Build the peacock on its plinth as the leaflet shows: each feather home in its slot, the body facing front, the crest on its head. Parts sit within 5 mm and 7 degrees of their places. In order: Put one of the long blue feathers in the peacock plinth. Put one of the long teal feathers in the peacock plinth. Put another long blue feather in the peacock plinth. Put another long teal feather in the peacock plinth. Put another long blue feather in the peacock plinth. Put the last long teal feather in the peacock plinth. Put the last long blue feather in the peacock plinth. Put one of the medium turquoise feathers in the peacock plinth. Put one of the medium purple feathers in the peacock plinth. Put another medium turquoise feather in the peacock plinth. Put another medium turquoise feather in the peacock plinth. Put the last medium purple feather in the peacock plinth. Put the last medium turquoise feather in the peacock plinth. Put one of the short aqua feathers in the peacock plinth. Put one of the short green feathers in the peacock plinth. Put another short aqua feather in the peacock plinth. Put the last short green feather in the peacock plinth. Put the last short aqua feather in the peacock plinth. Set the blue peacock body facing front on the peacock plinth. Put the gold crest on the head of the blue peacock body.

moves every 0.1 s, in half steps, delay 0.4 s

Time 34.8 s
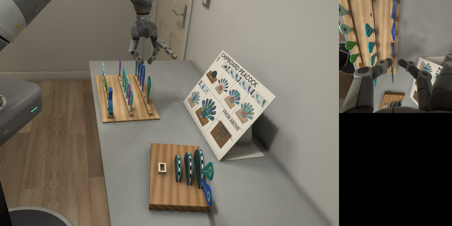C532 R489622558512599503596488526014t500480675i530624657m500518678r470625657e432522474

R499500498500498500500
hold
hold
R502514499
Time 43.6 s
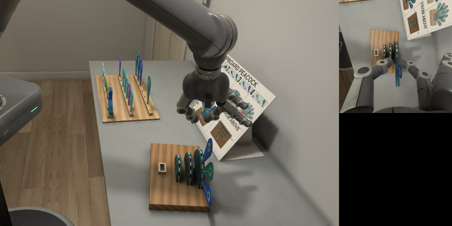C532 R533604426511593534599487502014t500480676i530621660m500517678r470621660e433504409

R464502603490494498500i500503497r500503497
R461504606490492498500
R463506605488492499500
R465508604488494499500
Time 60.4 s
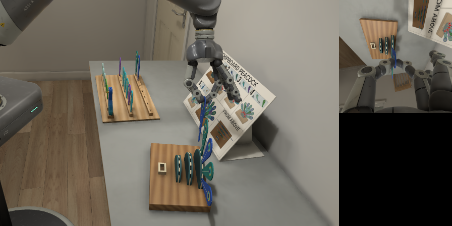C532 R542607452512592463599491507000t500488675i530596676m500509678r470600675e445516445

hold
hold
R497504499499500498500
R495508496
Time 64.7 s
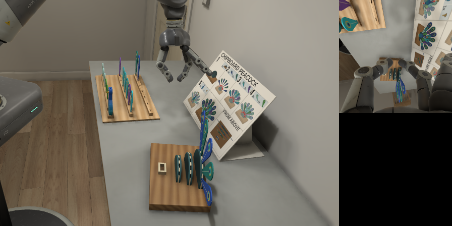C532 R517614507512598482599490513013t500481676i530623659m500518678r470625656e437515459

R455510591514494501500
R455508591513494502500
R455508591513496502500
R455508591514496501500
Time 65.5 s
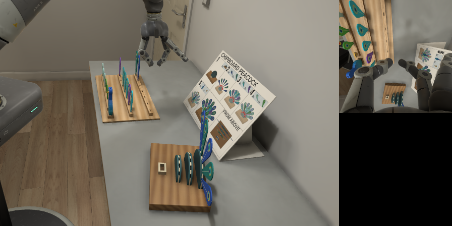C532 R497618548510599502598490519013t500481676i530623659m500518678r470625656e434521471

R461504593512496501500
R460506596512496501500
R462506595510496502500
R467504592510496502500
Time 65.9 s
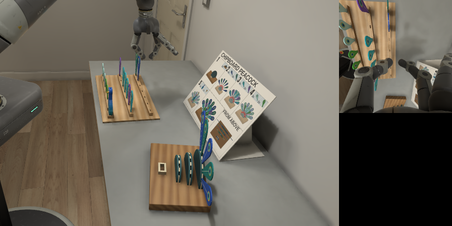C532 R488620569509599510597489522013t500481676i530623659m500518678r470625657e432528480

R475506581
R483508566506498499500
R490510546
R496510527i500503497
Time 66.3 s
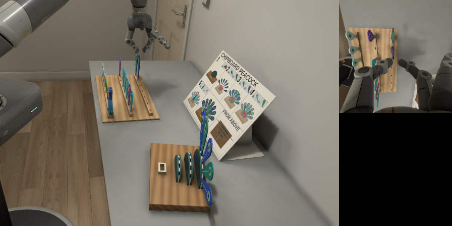C532 R479621591507598517596489524013t500481676i530623659m500518678r470625657e430540491

R499508512
hold
R502498499
hold
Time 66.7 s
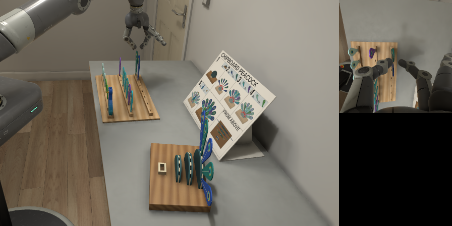C532 R477623602507598519596488524013t500481676i530623659m500518678r470625657e428552499

R500502500
R498514501
R497526499501500502500
R498530501
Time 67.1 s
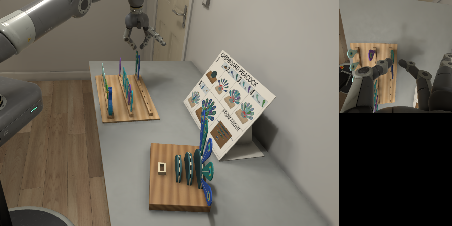C532 R477623602507598520596488524013t500481676i530622659m500518678r470625657e428553500

R500528500t500504500i500502498m500496500
R498518501m500495500
R499508498t500504500m500495500
R499504498t500504500m500495500
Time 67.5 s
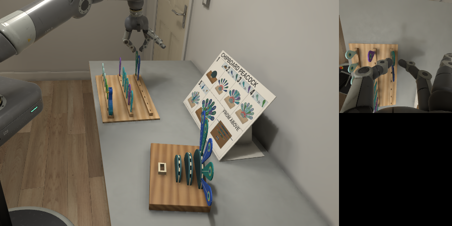C532 R476628602507598520596488524013t500481676i530622659m500518678r470625657e429554500

Rt500504500m500495500
R500500500t500504500m500495500
R500496500t500504500m500495500
R500484500t500502499m500495498r500498501
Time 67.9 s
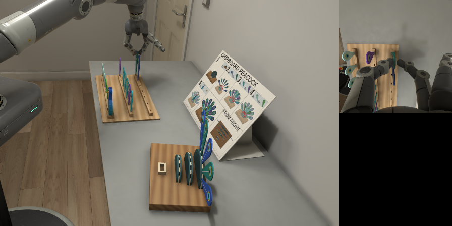C532 R476631602507598520596488524004t500485676i530621660m500512678r470625657e429554500

R501470497t500506497i500499500m500489494r500495505
R508464494t500509496i500495504m500485492r500493506
R520466483497500499500i500492506m500486493r500492506
R539478462496502500500t500509496i500494505m500486494r500492506
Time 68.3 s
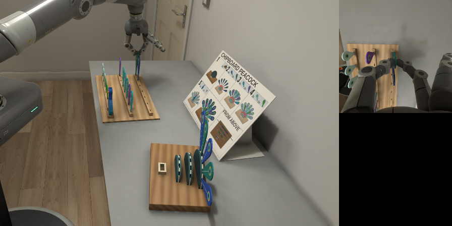C532 R476630602507598520596489524000t500487676i530621660m500510679r470624657e429554500

R553488443493502499500i500496503r500492506
R560494425490504498500i500498501r500492505
R558496417487504498500r500492505
R553498411486504499500r500492505
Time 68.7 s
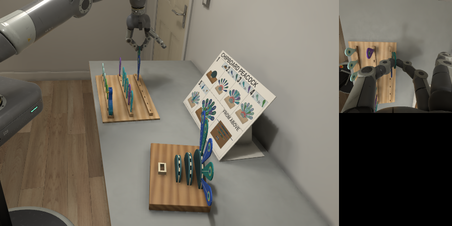C532 R481623598507598518596488524000t500488675i530610669m500509678r470616664e430551498

R550498410484504499500i500496502r500492505e523474467
R547498410481504499500i500495503r500492505e519480467
R545498409481506499500i500494503r500493504e511480474
R541496406480506497500i500495503r500495502e508478477
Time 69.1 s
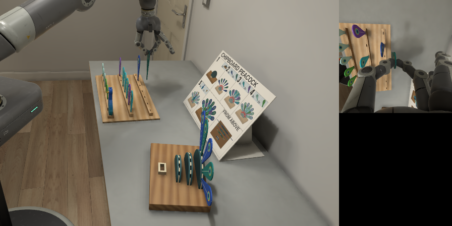C532 R494622580509599510597489522000t500488675i530608670m500509678r470607670e435543490

R541494406480506497500e507480478
R540496404478506498500i500496502r500498501
R538496405478506498500i500498501r500498501
R537496404478506498500
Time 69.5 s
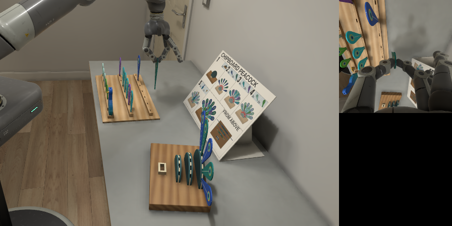C532 R504622560511599496598490520000t500488675i530602673m500509678r470598675e439538483

R536494404478506498500i500498500
R534494405478506498500
R536496404480506497500
R536496404480506497500i500497501
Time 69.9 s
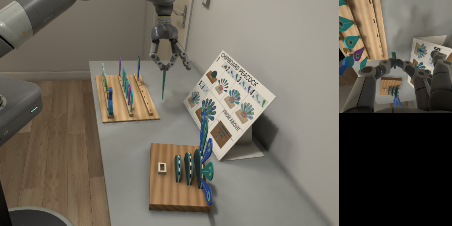C532 R513621538512598481598491517000t500488675i530599675m500509678r470595676e440534478

R537494406480506497500
R537496406481504499500
R537496404481504499500
R537496404483506498500
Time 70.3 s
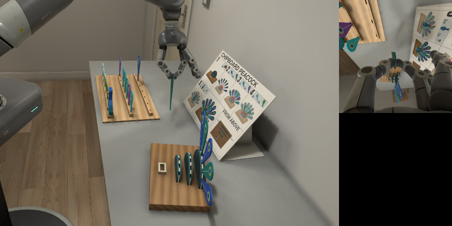C532 R520620516513594467599491513000t500488675i530596675m500509678r470595676e441531474

R538496405483506498500
R540498409486504499500
R542498412487502498500
R539500423490502498500
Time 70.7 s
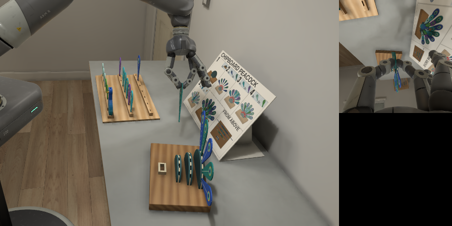C532 R529619495512588454599491510000t500488675i530594676m500509678r470595676e444530471

R531504439493502499500
R522508457
R515508472497500499500
R506504486
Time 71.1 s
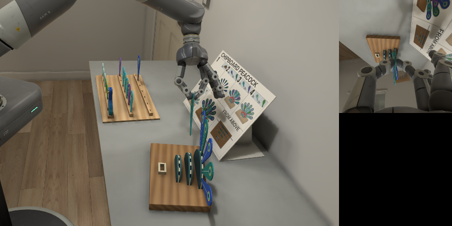C532 R538618475512583446599492509000t500488675i530594676m500509678r470595676e447531466

hold
hold
hold
R500500500
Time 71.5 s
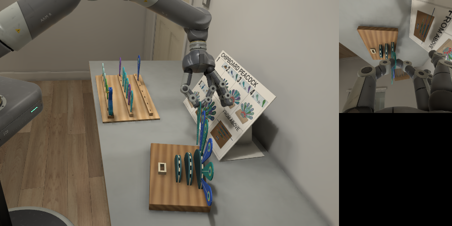C532 R541620468512582444599492508000t500488675i530594676m500509678r470595676e449532465

R501502497499500498500
R502504495501498497500
R501506493501498497500
R500508491
R500508491
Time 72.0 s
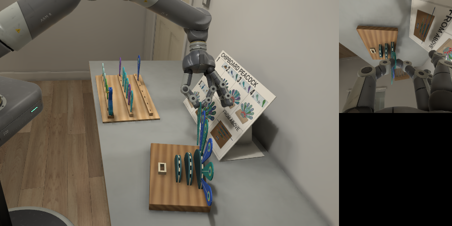C532 R541620468512582444599491508000t500488675i530594676m500509678r470595676e449532465

R500508491
R500508491
R501508493
R501508493
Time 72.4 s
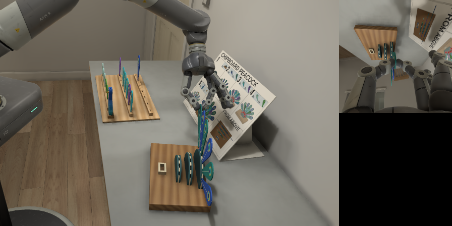C532 R542622467514582444599490509000t500488675i530594676m500509678r470595676e449530464

R500508491
R500508491
R500508491
R500508491
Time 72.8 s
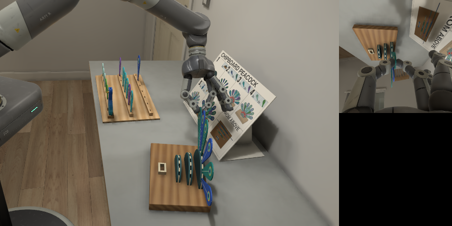C532 R542624465514582444599490509000t500488675i530594676m500509678r470595676e449531463

R500506491
R499504494
hold
hold
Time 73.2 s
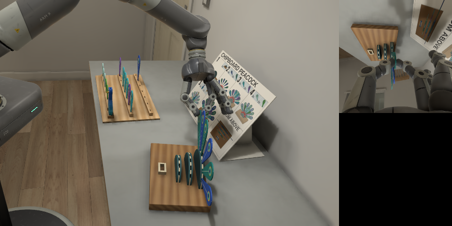C532 R542626463514582444599490509000t500488675i530594676m500509678r470595676e450530463

R501502497m500487494
R503502496t500504498m500493497
Rt500499500m500500501
Rt500498500m500502500
R498502496t500497500m500503500
R497500499t500496500m500503499
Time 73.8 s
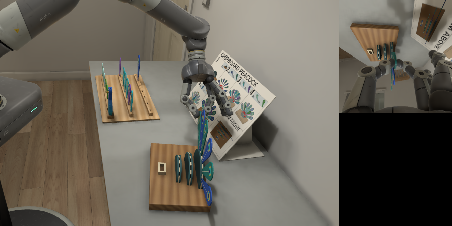C532 R542626463514582444599490509000t500488675i530594676m500509678r470595676e450530463

R496496502t500494500i500510495m500506499r500510495
R496488514t500496500i500517491m500505500r500517491
R495480525i500522488r500523486
R484478542503500501500i500519487r500519487
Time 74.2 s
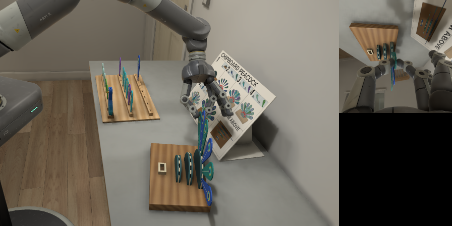C532 R542626462514582444599490509003t500486675i530594676m500511678r470595676e450530462

R472478558507498501500t500499500i500513490m500501500
R460482578510498502500i500505496m500501500r500507494
R454486589513496502500i500505496r500504496
R453490595515496503500i500505496
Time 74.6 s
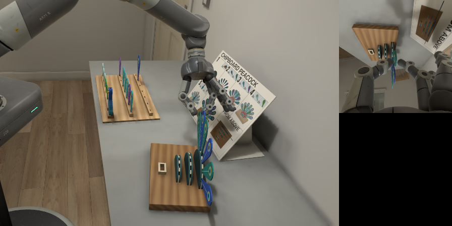C532 R541624465514582444599490509011t500481675i530610668m500516678r470610668e449530463

R451492591518496504500i500505496r500503497
R452494593520494503500r500505496
R452496593522494502500
R453496595524494503500
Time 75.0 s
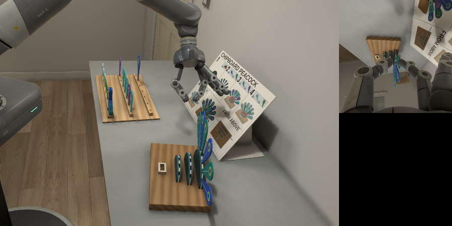C532 R532620484514587452599490511013t500481675i530621661m500517678r470622660e443526467

R454494592525494505500i500501499r500501499e493488495
R453496590525494505500
R454498592525494505500
R453498595525494505500
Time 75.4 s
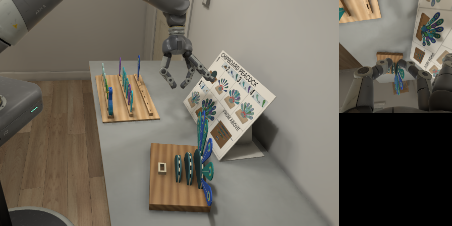C532 R521619506514593466599490514013t500481675i530624658m500517678r470625657e439523469

R454498592525494505500
R455498591526494502500
R454498592526494502500
R452500593524494503500
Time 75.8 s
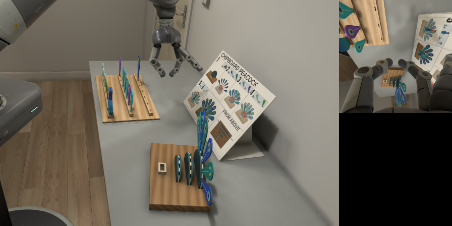C532 R510618527512598484598491517013t500480675i530625657m500517678r470625656e437522469

R454502594522494504500
R456502593522494504500
R454504594522494504500
R454506592520496503500
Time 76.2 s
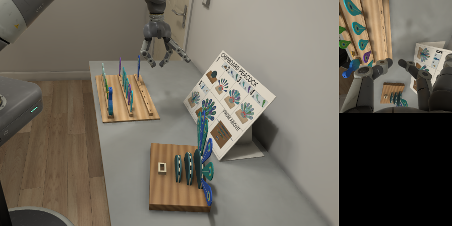C532 R500618548510599503597490520013t500480675i530625657m500517678r470625657e435522471

R455508591517496502500
R460512580514496501500
R470514563512498501500
R481518542
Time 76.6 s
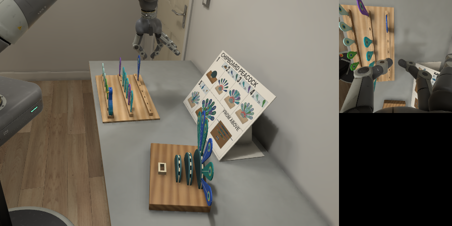C532 R489619569506598518597490522013t500480675i530625657m500517678r470625657e435526476

R490518523
R496512509502500499500
hold
hold
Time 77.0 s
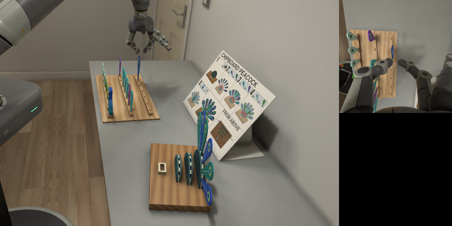C532 R481621586505596527597489523013t500480675i530625657m500517678r470625657e434532483

hold
R500516500
R500528500
R500534500
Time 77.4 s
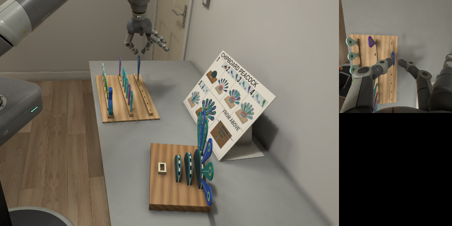C532 R480623588505596528597488523013t500480675i530625657m500517678r470625657e434532483

R502530499t500503500m500496500
R502518499t500504500m500495500
R500508500
Rt500504500m500495500
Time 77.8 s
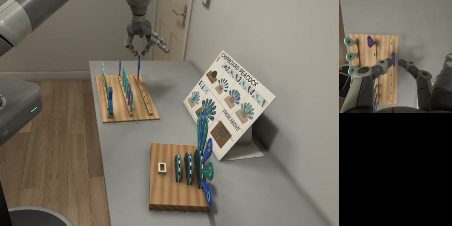C532 R480627588505596528597488523013t500480675i530625657m500517678r470625657e434534484

R500502500t500504500m500495500
Rm500495500
R499496498t500504501m500496500
R499482498t500501499i500499501m500497498r500499501
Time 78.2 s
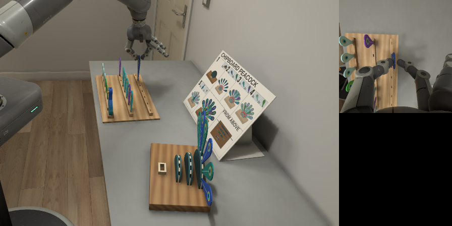C532 R480631588505596528597488523006t500484675i530625657m500513678r470625657e435535485

R501468497t500504498i500495504m500491496r500496504
R507460487498500501500t500508496i500493506m500486493r500493506
R513462473496500500500t500508496i500493506r500492507
R528474449489500497500t500509497i500492506m500486494r500490508
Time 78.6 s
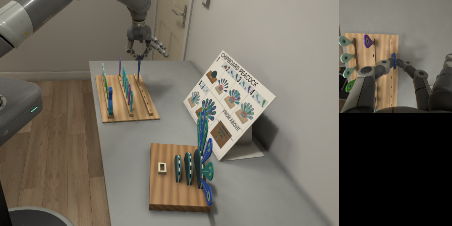C532 R480631588505596528597488523000t500486676i530625657m500510679r470625657e435534484

R541488424484502495500i500492506r500492506
R547498410477502494500i500492506r500493505
R548506407472502494500i500492505
R547510410469502493500t500508496i500492505r500497502
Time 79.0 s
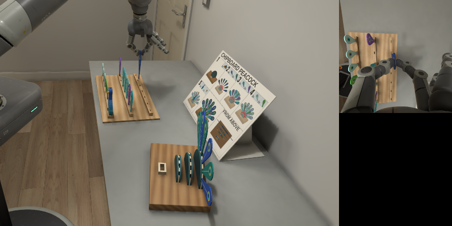C532 R482623584506597525596488523000t500487675i530618663m500508678r470617664e434530481

R549514409468504490500i500493504r500497502
R548514407465504489500i500493504
R546516408463504490500
R547518410461504491500i500495503
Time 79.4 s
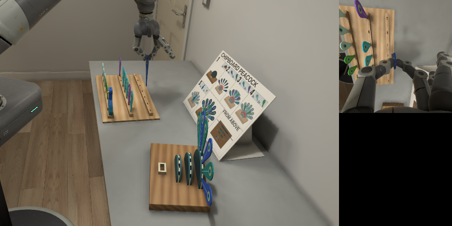C532 R493623564510599508596488524000t500487676i530608670m500508678r470609669e434527478

R549518409460504489500
R547518410462504488500
R547518410462504488500
R549520409463504490500
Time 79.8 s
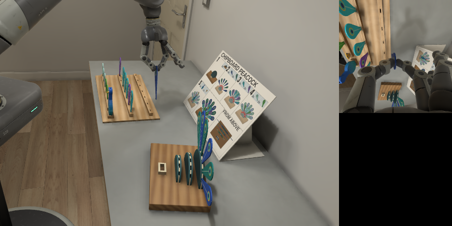C532 R504626543517597483596487524000t500487675i530601674m500508678r470607671e434530481

R549522409463504490500
R549522409465502489500
R547520410468502490500e520534508
R546522408471502493500
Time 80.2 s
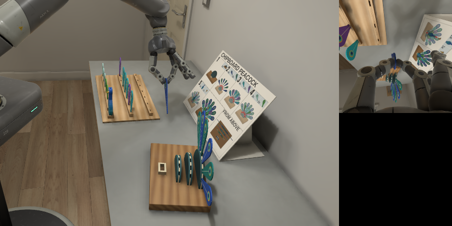C532 R515630522524587457596486525000t500487675i530599675m500508678r470607671e436536484

R546522408474502493500
R540518420478502493500
R531516434484502495500
R521514450
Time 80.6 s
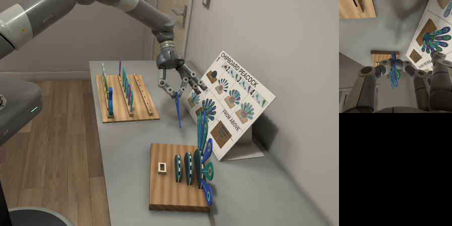C532 R526634501528572436596486526000t500487675i530599675m500508678r470607671e440543486

R512510467
R506504486499500498500
hold
hold
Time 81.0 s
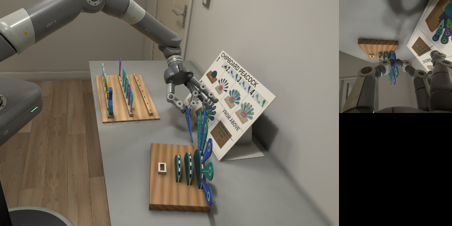C532 R534638484529561426596486526000t500487675i530599675m500508678r470607671e444547485

hold
R499498498
hold
R498500496500498500500
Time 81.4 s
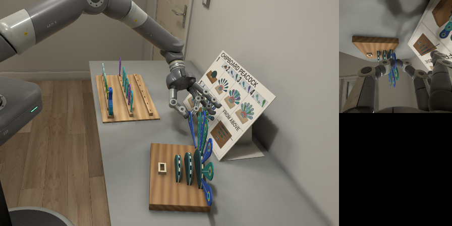C532 R535639481529561426596486526000t500487675i530599675m500508678r470607671e444547485

R496500493499496498500
R495502491499496498500
R497502490
R499504489502498499500
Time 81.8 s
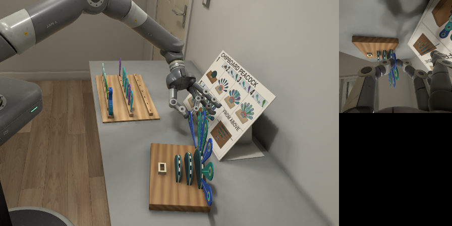C532 R535639481529561426595486526000t500487675i530599675m500508678r470607671e444547485

R499504489
R499504489500500500500
R500504491
R500504491
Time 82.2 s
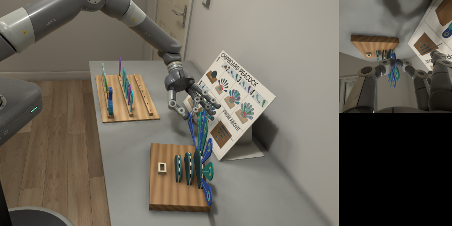C532 R535639479532560427595485529000t500487675i530599675m500508678r470607671e443544484

R503502494
R509500495
R511500499
R511500499
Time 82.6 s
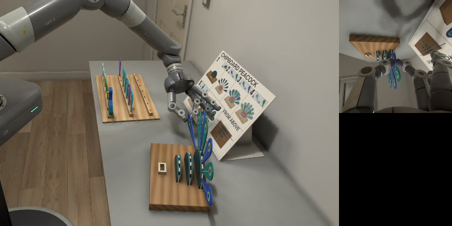C532 R535640477532560427595485529000t500487675i530599675m500508678r470607671e443544483

R510500497
R512502496
R512502496
R509502495
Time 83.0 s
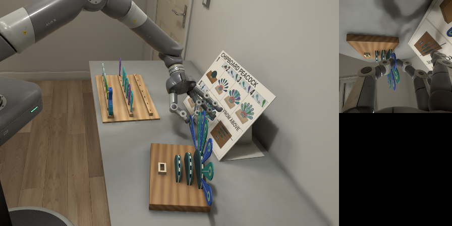C532 R537641476532560427595485529000t500487675i530599675m500508678r470607671e444545483

R508502494
R509504491
R509504491
R505502493
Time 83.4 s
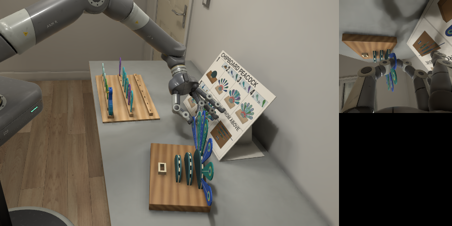C532 R539641475532560427595485528000t500487675i530599675m500508678r470607671e446546483

R503500496
hold
hold
Rt500506497m500489495
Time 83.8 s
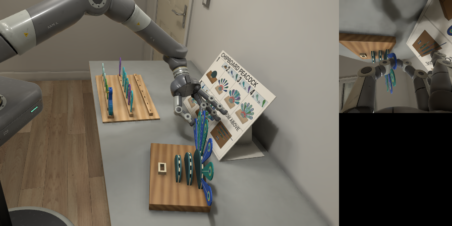C532 R541642474532560427595485528000t500487675i530599675m500509678r470607671e447547482

R502500499t500502499m500496498
Rt500499500m500501500
R499500498t500498500m500502500
R497500499t500496500m500503500
R496498502t500495500m500504500
R496494514t500494501i500513492m500506500r500509494
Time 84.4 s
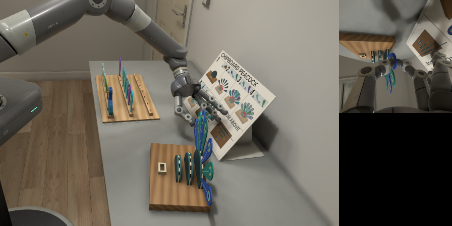C532 R541642473532560427595485529000t500487675i530599675m500509678r470607671e447547482

R493490526t500497501i500519488r500509493
R480486535505500502500i500519487r500509493
R463482542511500503500t500499500i500513490r500509492
R441476547519498506500i500509492r500510492
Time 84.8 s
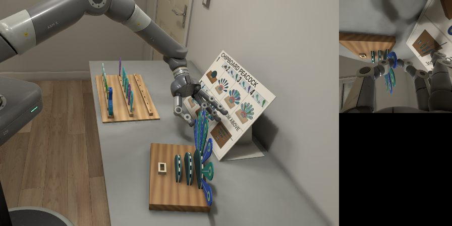C532 R541642473532560427595485529005t500484675i530599675m500512678r470607671e447547482

R426476548527496508500
R424476544532496510500i500504496
R427480538533496512500r500501499
R432482534534498514500
